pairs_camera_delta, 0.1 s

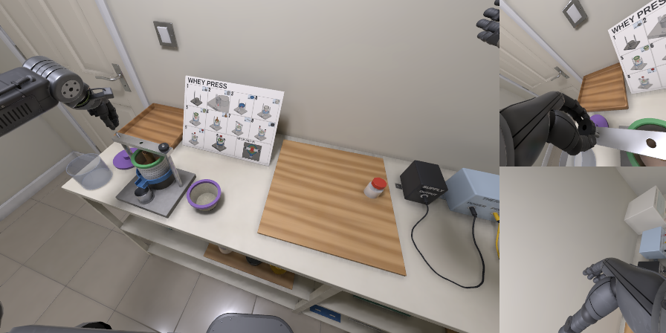R 335 -247 279, -24 -73 64, 92 4 40, 81, tips 13 -10 103, 18 89 104, 3 90 105, -11 90 102, -24 88 86. L -417 -132 596, 1 66 75, 33 71 -63, 22, tips 13 -21 104, 20 -55 105, 6 -56 105, -8 -36 47, -18 -35 43. Base. Camera 1492, 0 -66 -75

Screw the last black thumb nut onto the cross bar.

R: position x=+0 y=+0 z=+0 rotation rx=+0.1 ry=+0.0 rz=+0.0 | L: position x=-11 y=+11 z=+14 rotation rx=+0.1 ry=-1.6 rz=-1.2 grip=-15 thumb thumb_x=+1 thumb_y=-14 thumb_z=-4 index index_x=-1 index_y=+6 index_z=-1 middle middle_x=+0 middle_y=+6 middle_z=-2 ring ring_x=+0 ring_y=+1 ring_z=+0 little little_x=+0 little_y=+0 little_z=+0 | base forward=+0 left=+0 turn_left=+0.0
